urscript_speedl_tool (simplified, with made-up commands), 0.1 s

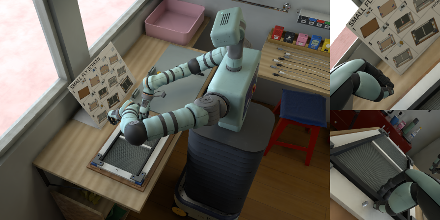R -107 1339 1121, 1 100 -4, -47 -3 -88, 10, tips 13 26 105, 19 48 106, 3 50 105. L -258 1258 1026, -8 100 4, 90 9 -42, 0, tips 12 -35 104, 18 -42 105, 4 -41 105. Base. Camera 1384, 0 75 66, 100 0 0

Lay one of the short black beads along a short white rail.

right: speedl(in_tool([0.000, 0.000, 0.000, 0.00, 0.00, 0.00]), a=5)
right: rq_move(178)
right: set_thumb([0.000, 0.000, 0.000])
right: set_index([-0.012, -0.014, -0.001])
right: set_middle([0.000, 0.000, 0.000])
left: speedl(in_tool([0.000, 0.000, 0.000, 0.00, 0.00, 0.00]), a=5)
left: rq_move(255)
left: set_thumb([0.000, 0.000, 0.000])
left: set_index([0.000, 0.000, 0.000])
left: set_middle([0.000, 0.000, 0.000])
set_base([0.000, 0.000, 0.00])
